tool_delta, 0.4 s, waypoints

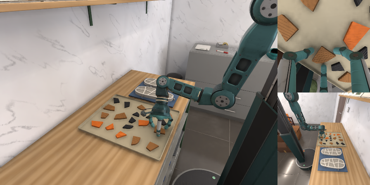R 110 603 641, 0 100 0, 20 0 98, 62, tips 0 -39 153, 34 20 152, -34 20 152. Base. Camera 622, 0 51 86, 100 -1 0

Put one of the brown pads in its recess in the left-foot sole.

R500500504500500500490t500506500i496498500m504498500 B500500500
